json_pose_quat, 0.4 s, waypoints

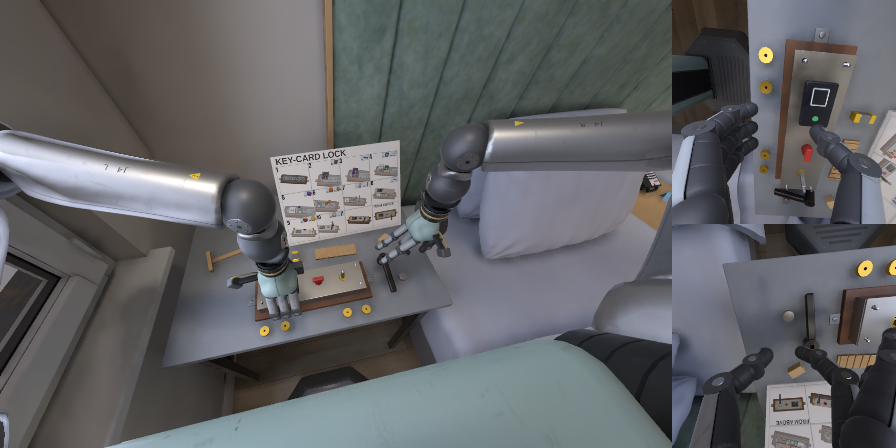R 417 -296 142, 0 -1 -100, 0 100 -1, 25, tips 0 -22 145, 23 103 129, 0 21 147, -23 99 133. L 367 59 125, 0 0 -100, 100 1 0, 60, tips 0 39 145, 23 -38 147, 0 -38 146, -23 -38 146. Base. Camera 130 -17 657, 63 -13 -77, -20 -98 0
{"right": {"position": [0.417, -0.296, 0.142], "rotation": [0.000, 0.002, 1.000, -0.005], "gripper": 0.025, "thumb": [0.000, -0.022, 0.145], "index": [0.023, 0.103, 0.129], "middle": [0.000, 0.021, 0.147], "ring": [-0.023, 0.099, 0.133]}, "left": {"position": [0.367, 0.059, 0.125], "rotation": [0.003, -0.703, -0.712, 0.000], "gripper": 0.060, "thumb": [0.000, 0.039, 0.145], "index": [0.023, -0.038, 0.147], "middle": [0.000, -0.038, 0.146], "ring": [-0.023, -0.038, 0.146]}, "base": [0.000, 0.000, 0.000]}

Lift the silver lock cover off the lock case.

{"right": {"index": [0.023, 0.103, 0.130], "middle": [0.000, 0.020, 0.147], "ring": [-0.023, 0.103, 0.128]}, "left": {"position": [0.410, 0.062, 0.097], "gripper": 0.061, "thumb": [0.000, 0.040, 0.145], "middle": [0.000, -0.039, 0.147], "ring": [-0.023, -0.038, 0.147]}}
